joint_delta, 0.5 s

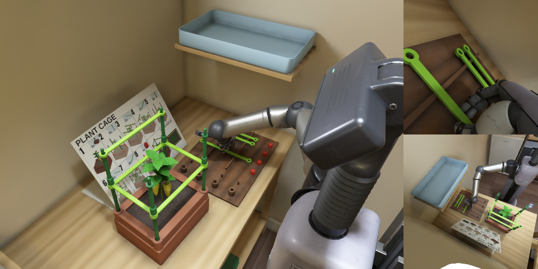R joints 94 66 58 84 -121 -77 120, 476 -453 789, -1 0 -100, -1 -100 0, 15, tips 13 26 104, 20 53 105, 5 53 106, -8 33 55. Torso joints 736. Base. Camera 87 392 1657, 39 -65 -65, -85 -52 1

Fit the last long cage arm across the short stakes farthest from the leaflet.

R499500499500499501502491t500504500i500496500m500494499r500499500
